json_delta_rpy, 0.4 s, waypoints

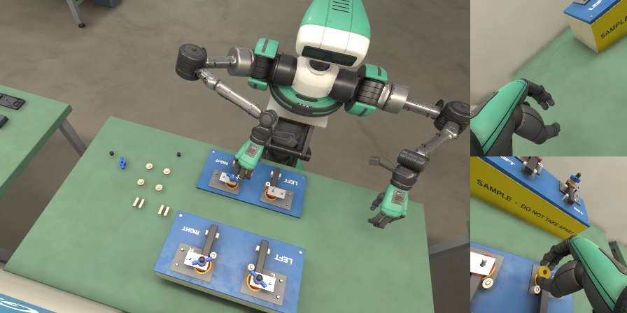R 468 -139 128, 1 -1 -100, 96 -27 1, 17, tips 16 27 125, 25 60 127, 7 60 125, -10 43 56, -22 42 51. L 500 302 152, 1 -1 -100, -100 0 -1, 32, tips 15 -23 124, 24 -70 126, 6 -70 126, -10 -40 66, -21 -39 60. Base. Camera 947 -126 990, -52 -8 -85, -27 96 8

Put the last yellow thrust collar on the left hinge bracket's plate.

{"right": {"position": {"x": 3.6, "y": 96.7, "z": -6.0}, "rotation": {"roll": 0.1, "pitch": 0.1, "yaw": 14.1}, "grip": 0.03, "thumb": {"thumb_x": 2.1, "thumb_y": 14.0, "thumb_z": -3.2}, "index": {"index_x": -1.9, "index_y": -8.3, "index_z": -2.5}, "middle": {"middle_x": -0.2, "middle_y": -4.6, "middle_z": -1.9}, "ring": {"ring_x": -0.1, "ring_y": 0.3, "ring_z": -0.1}, "little": {"little_x": 0.7, "little_y": -1.0, "little_z": 1.0}}, "left": {"position": {"x": 0.5, "y": -0.8, "z": 0.2}, "rotation": {"roll": -0.1, "pitch": 0.0, "yaw": 0.0}, "thumb": {"thumb_x": 0.1, "thumb_y": 0.8, "thumb_z": 0.1}, "index": {"index_x": 0.0, "index_y": 0.6, "index_z": 0.0}, "middle": {"middle_x": 0.0, "middle_y": 0.7, "middle_z": -0.1}, "ring": {"ring_x": 0.2, "ring_y": 0.1, "ring_z": -0.4}, "little": {"little_x": 0.2, "little_y": 0.0, "little_z": 0.0}}, "base": {"forward": 0.1, "left": 0.5, "turn_left": 0.0}}
